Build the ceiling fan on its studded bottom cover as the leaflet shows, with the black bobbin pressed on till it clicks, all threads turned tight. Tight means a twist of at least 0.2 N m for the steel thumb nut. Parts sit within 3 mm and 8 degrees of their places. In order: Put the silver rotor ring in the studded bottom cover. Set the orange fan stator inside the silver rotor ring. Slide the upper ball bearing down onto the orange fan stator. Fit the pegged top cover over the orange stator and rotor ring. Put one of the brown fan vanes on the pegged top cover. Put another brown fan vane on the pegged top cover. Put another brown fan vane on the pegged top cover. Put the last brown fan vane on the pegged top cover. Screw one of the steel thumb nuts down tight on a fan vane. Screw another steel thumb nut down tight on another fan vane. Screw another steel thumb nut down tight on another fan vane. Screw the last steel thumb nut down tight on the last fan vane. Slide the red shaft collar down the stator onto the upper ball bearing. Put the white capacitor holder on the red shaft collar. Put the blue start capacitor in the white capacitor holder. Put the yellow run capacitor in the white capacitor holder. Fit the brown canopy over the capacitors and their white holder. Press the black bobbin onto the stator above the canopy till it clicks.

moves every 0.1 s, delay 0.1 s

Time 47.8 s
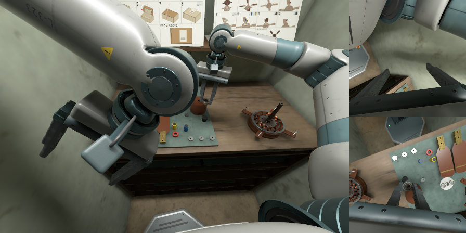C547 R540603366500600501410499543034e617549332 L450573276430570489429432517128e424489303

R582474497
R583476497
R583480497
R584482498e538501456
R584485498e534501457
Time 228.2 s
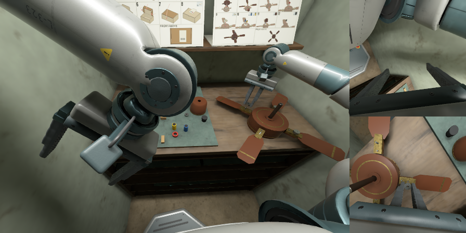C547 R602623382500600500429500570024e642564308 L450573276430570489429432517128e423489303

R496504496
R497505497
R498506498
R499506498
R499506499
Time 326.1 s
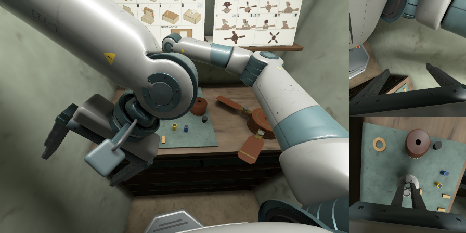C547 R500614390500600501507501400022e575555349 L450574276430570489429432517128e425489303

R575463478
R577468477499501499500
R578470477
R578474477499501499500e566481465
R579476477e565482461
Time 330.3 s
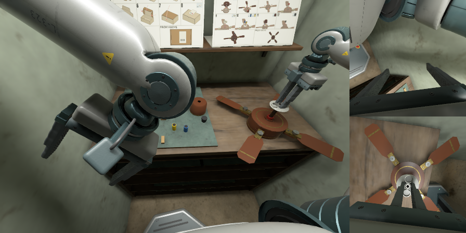C547 R623605360501600500502500400022e656555283 L449574276430570489429432517128e423489304

R499527498
R499532499
R499533499
R499531499
R500525498
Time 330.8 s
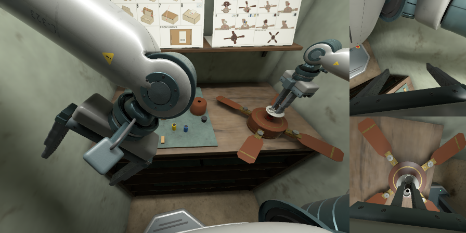C547 R623615360501600500502500400022e656556282 L449574276430570489429432517128e423489304

R499517499
R499509499
R499503499
hold
hold
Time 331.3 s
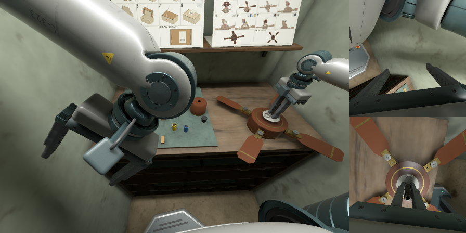C547 R623622360501600500502500400022e657557282 L449574276430570489429432517128e423489304

R499500499500500500514
hold
R499499499
hold
R499493498
R499484498
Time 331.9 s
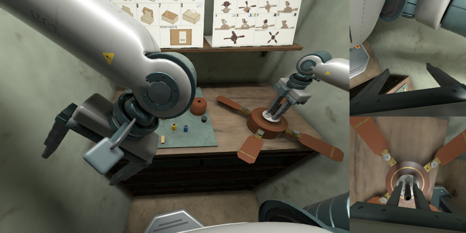C547 R623622360501600500502500400036e657557282 L449574276430570489429432517128e423489304

R499469499
R499453499e498490505 Le499501501
R496439499
R491429498500499500500
R476433496500497500500
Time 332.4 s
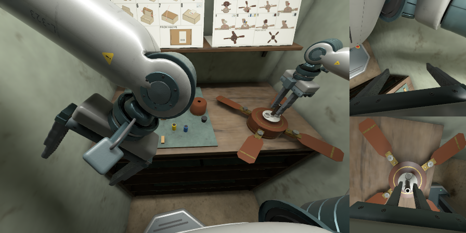C547 R623610360501600500502500400036e656555282 L449574276430570489429432517128e423489303

R456447495500494500500
R437467493500491500500
R425485493499490500500
R420499492499489500500e479492538
R419507491499489500500e476492540
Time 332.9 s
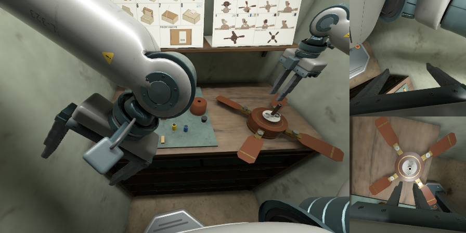C547 R606591359501600501510501401036e652550292 L449574276430570489429432517128e423489304

R419512491500489501500e474493540
R419516491500489501500e470496543
R419518491500490501500e465498546
R419521491499490501500e462499547
R419522492500490501500
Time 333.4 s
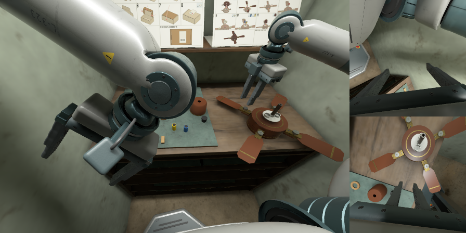C547 R575596356501600500525500403036e642548308 L450574276430570489429432517128e424489303

R420523492500489501500
R421524492500489501500
R422526491500489501500
R423529491500490501500
R424532492500490501500e439514541
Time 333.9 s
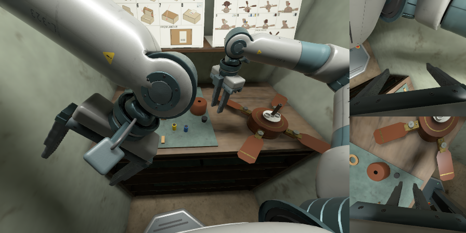C547 R544605354501600500538500408036e623549327 L450574276430570489429432517128e424489303

R430536492500490501500e442515535
R439539493500490501500
R454538494500492501500
R471533496
R485524498
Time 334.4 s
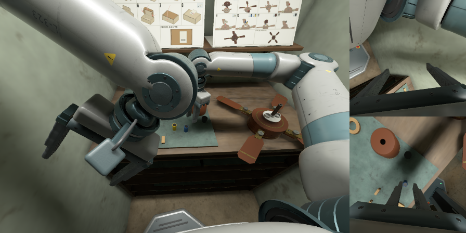C547 R518620351500600499550499414036e602555341 L450574276430570489429432517128e425489303

R494514498
hold
hold
hold
hold
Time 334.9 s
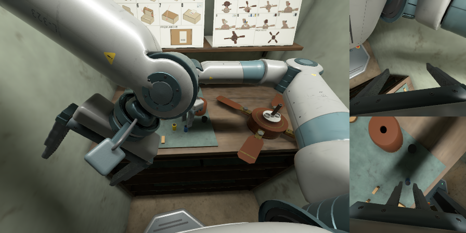C547 R514626351500600500552500414036e599559343 L450574276430570489429432517128e424489303

R499504499
R500511499
R500519499
R500523500
R500522499
R500518499
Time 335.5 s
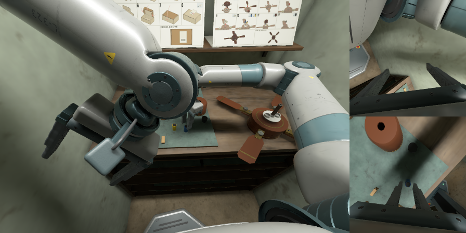C547 R514631351500600499552500414036e599562342 L450574276430570489429432517128e424489303

R500512498
hold
hold
R499499499
R499499499500500500464
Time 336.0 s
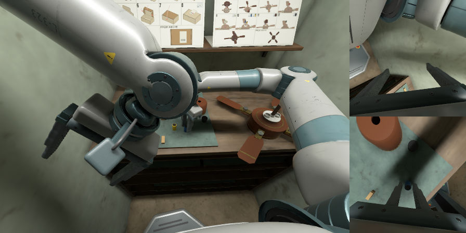C547 R515636351500600500552500414036e599565342 L450574276430570489429432517128e424489303

hold
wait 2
R499498499
R499495499
R499491499
R499488499
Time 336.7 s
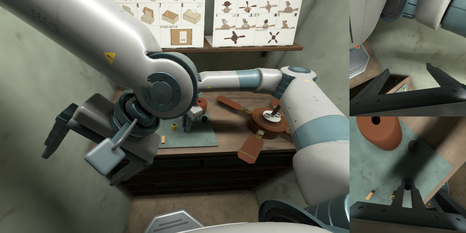C547 R514636351500600499552500414020e599565342 L450574276430570489429432517128e424489303

R500488499
R500491499
hold
hold
hold
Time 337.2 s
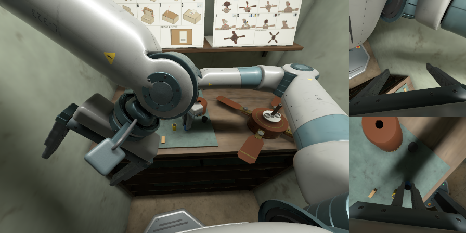C547 R515632351500600500552500415020e599563342 L450574276430570489429432517128e424489303

R500490499
R503479499
R511463500500503500500
R522452501500506499500e519472492 Le499502501
R537447502500509499500e534470484
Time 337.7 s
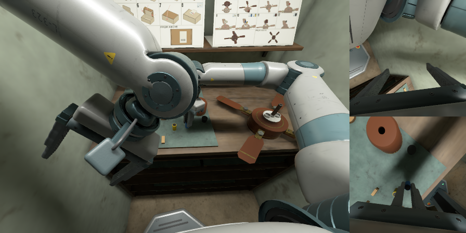C547 R516628351499600500552500414020e600560342 L450574276430570489429432517128e424489303

R551449503500510499500e545471476
R563455504500510500500
R570461504500510500500
R575469505500511499500
R577474505500511499500
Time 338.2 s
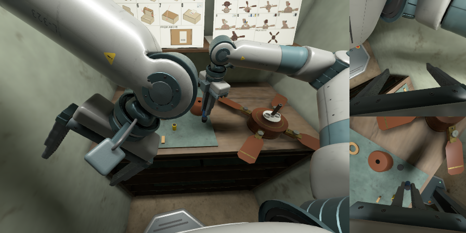C547 R538608353499600500539500408020e617550332 L450574276430570489429432517128e424489303

R578480505500511499500
R579483505500511499500
R579486505500511499500
R580489505500511499500e541503451
R581493505500511499500e536503452
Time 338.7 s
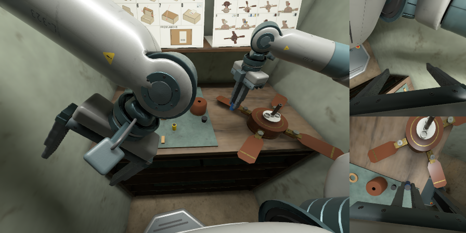C547 R569601356499600500525500403020e638550313 L450574276430570489429432517128e424489303

R581496506500511499500e532505454
R581501506500511499500e528508456
R579506505500511499500e524509459
R572514504500511499500e520508463
R561521503500509499500
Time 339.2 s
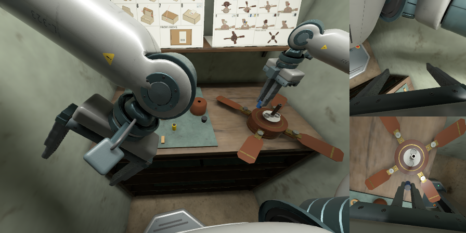C547 R601601358499600499510499400020e651552295 L450574276430570489429432517128e424489304

R542524502501506499500
R525523501
R510516500
R503508500
R500502499500501500500
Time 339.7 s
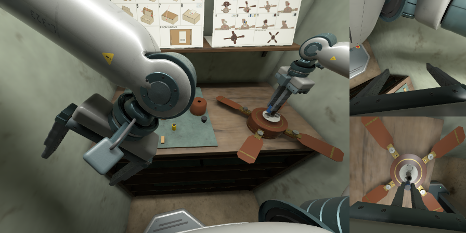C547 R615609359500600500503500400020e655554286 L449574276430570489429432517128e423489304

hold
hold
hold
R500500499
R501501499
R502503499
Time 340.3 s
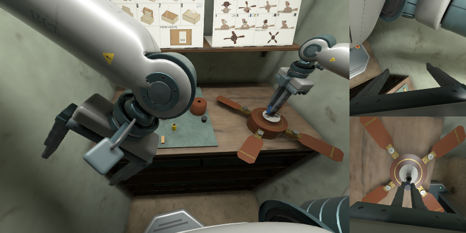C547 R615610359500600500502500400020e655555285 L449574276430570489429432517128e423489304

R503504499
R503505499
R501505499
R500506499
R499506499
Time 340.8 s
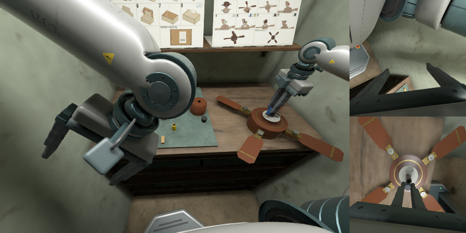C547 R616612359500600500502500400020e655555285 L449574276430570489429432517128e423489304

R499506499
R499506499
R499506499
R499506499
R499506499
